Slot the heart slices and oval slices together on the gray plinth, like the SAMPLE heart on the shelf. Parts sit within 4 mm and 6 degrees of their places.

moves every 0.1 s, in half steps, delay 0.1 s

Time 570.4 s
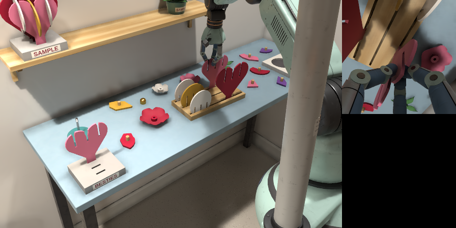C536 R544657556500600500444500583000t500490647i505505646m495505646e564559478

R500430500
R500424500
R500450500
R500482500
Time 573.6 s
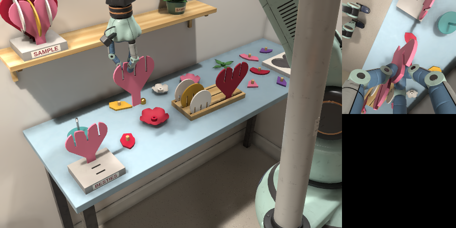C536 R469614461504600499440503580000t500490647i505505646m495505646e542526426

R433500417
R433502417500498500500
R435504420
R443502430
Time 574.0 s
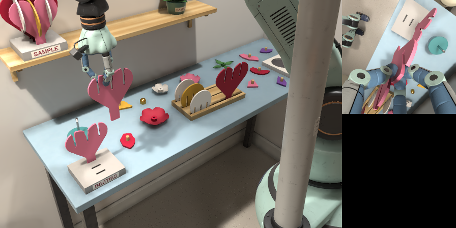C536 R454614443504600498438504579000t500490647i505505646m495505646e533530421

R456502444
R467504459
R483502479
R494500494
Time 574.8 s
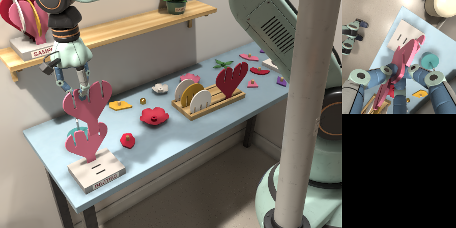C536 R443615429504600498438504578000t500490647i505505646m495505646e525536416

R500578500
R500594500
R500598500
R500590500
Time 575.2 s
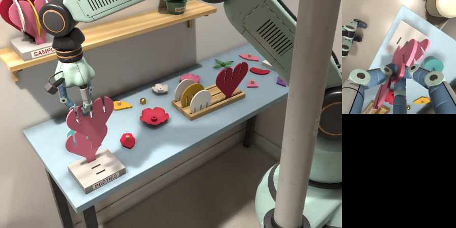C536 R443630429504600498438504578000t500490647i505505646m495505646e522539417

R500572500
R500550500
R500526500
R501512498
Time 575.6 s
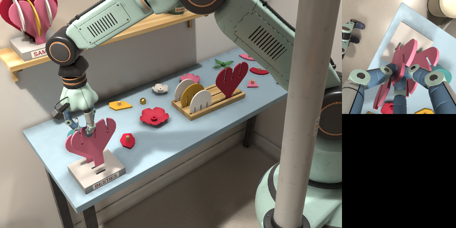C536 R443646429504600498438504579000t500490647i505505646m495505646e517545418

hold
hold
hold
R500508500
R500518500
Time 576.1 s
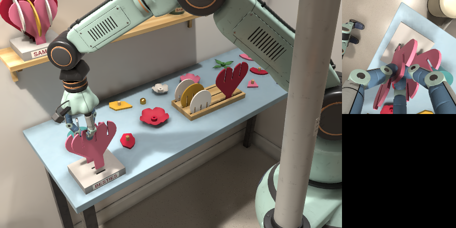C536 R443648429504600498438504579000t500490647i505505646m495505646e517545418

R499520502
R499516502
R500512500
R501510498
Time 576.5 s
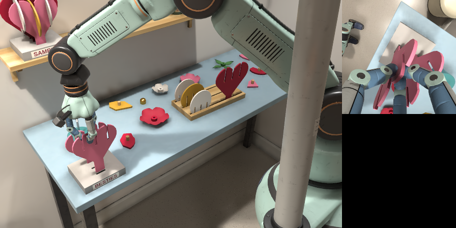C536 R443652429504600498438504579000t500490647i505505646m495505646e516547418

R500510500
R500508500
R500506500
hold
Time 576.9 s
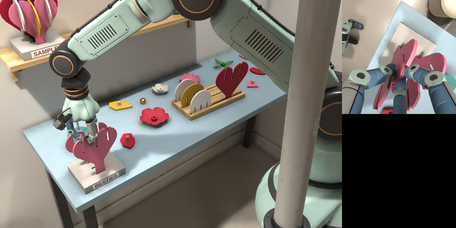C536 R443653429504600498438504579000t500490646i505505645m495505646e515547419

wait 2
R500504500t500526483i471482474m529481473
R500506500t500527481i470481472m530481471
R500512500
R502518501
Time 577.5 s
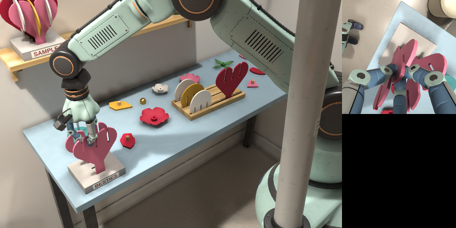C536 R443654429504600498438504579000t500490646i505505645m495505646e515548419

R502524501
R502526501
R502526501
R502526501
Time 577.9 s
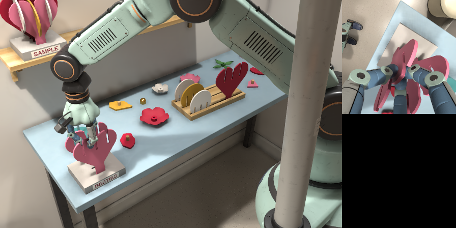C536 R443656429504600498438504579000t500491646i505505645m495505646e514549419

R503524499
R503520499
hold
hold
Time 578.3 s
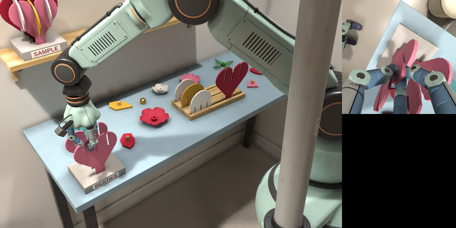C536 R443658429504600498438504579000t500491646i505505645m495506646e514550419

hold
R502508501t500520488i476484480m524484480
R502502501t500507497i491494495m509494495
R502496501t500499500i501500500m499500500
R502490501t500497500i502502500m498502500
R502470501t500496499i504502499m496502499
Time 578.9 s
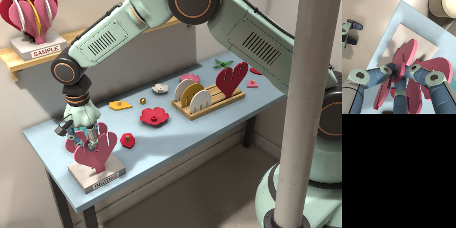C536 R443658429504600498438504579004t500488647i507506646m494506647e514550419

R505450503t500488499i511505500m489505500
R526444522t500488500i511505501m489505501
R551450546t500493501i509504501m491503501
R570464564m495501500
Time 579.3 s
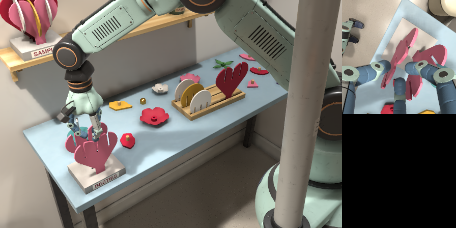C536 R447648433504600498438504579026t500477646i516511646m484511647e518544419

R579476572500502500500t500501500
R582486572i501500500
R582490572
R582494575500502500500
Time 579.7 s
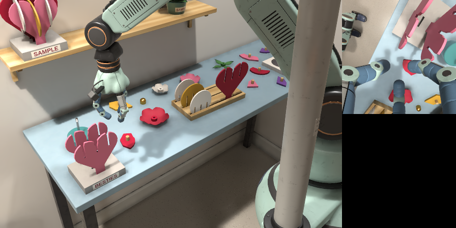C536 R464643448503600498439504579029t500477646i519512647m481511646e530534425

R584494576
R584496576
R581496574503502499500
R582498575
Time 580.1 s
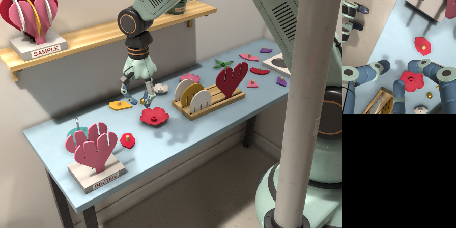C536 R482642465502600498440503580029t500477646i519512647m481511646e540528431

R582498575502502501500
R582500575
R582500575
R582502572501502498500
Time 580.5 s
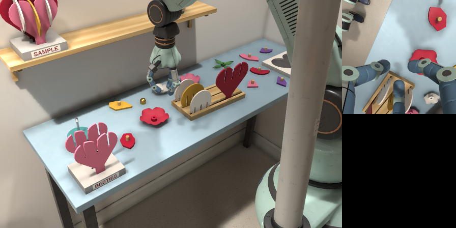C536 R500642481501600499441502580029t500477646i519512647m481511646e549526436

R581500574
R581500574502502501500
R582500575
R581502574501502498500
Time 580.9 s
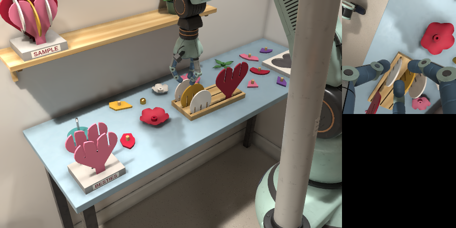C536 R518642497500600499442501581029t500477646i519512647m481511646e556525441

R582504575501502498500
R582504575502502501500
R582502575
R582506575501502498500
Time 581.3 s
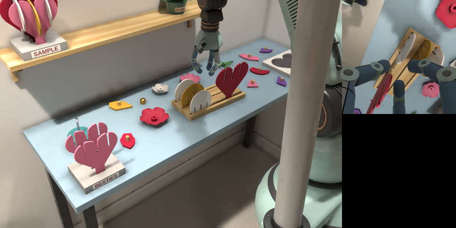C536 R534642512500600499443501582029t500477646i519512647m481511646e562527449

R581508574501502498500
R573510566
R563510557
R545512540
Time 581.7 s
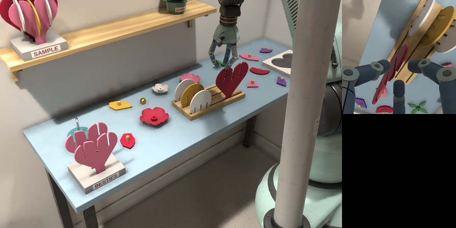C536 R553644529500600499444500583030t500477646i519512647m480511646e568532458

R530514527
R513510513
hold
hold
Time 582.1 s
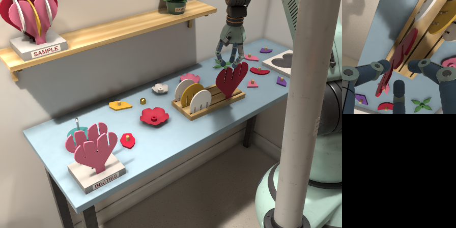C536 R558646534500600500444500583030t500477646i519512647m480511646e571536463

hold
R502524501t500504500i496497500m504498500
R503546502
R504546501t500504500i496497500m504498500
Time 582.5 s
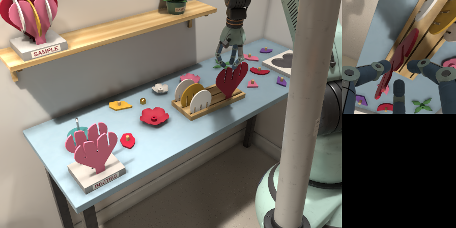C536 R558650534500600500444500583026t500479646i518511647m482510646e571537463

R502530501t500504500i496497500m504498500
R500514500t500504500i496497500m504498500
Rt500504500i495497500m504497500
Rt500504500i498499500m504497500
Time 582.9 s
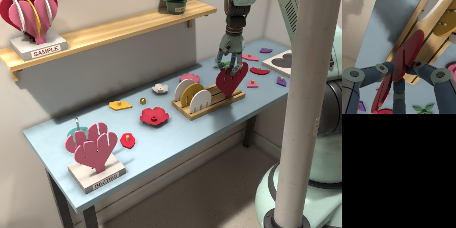C536 R559655535500600500444500583017t500483646i514508647m486508647e570540466

Rt500504500i500500499m502499500
Rt500504500m499500499
Rt500504500i501500500m499500500
Rt500501500m500499500
Rt500507496i490494494m511493494
